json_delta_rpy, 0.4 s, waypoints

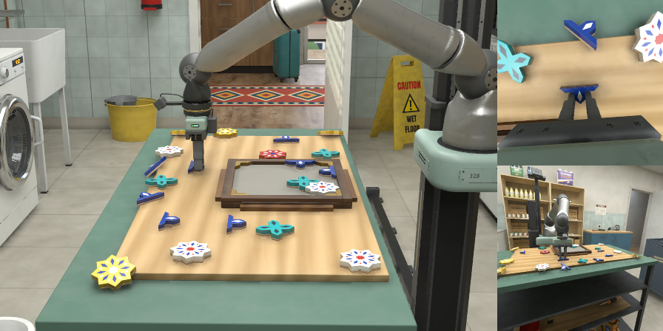R 42 -641 31, 0 0 -100, -100 0 0, 19. Camera 1588 -478 529, -95 -3 -31, -3 100 -1

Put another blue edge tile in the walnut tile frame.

{"arm": {"position": {"x": 14.0, "y": 20.1, "z": 31.1}, "grip": 0.00}}
